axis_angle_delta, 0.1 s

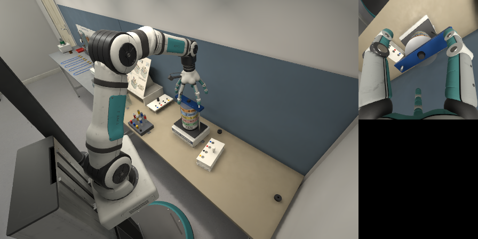R 559 251 1141, 0 0 -100, 98 22 0, 158, tips 0 -88 147, 85 -28 147, 52 71 147, -52 72 147, -85 -27 147. Base. Camera 139 -397 1696, 33 64 -69, 85 -53 -9

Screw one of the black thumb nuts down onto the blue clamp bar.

position: 0.3 -2.1 -0.6; rotation: -0.07 0.06 1.00 0.5; gripper: 14.4; thumb: 0.0 1.1 -0.1; index: -0.9 0.3 0.0; middle: -0.6 -0.7 0.0; ring: 0.6 -0.8 0.0; little: 0.9 0.3 -0.1
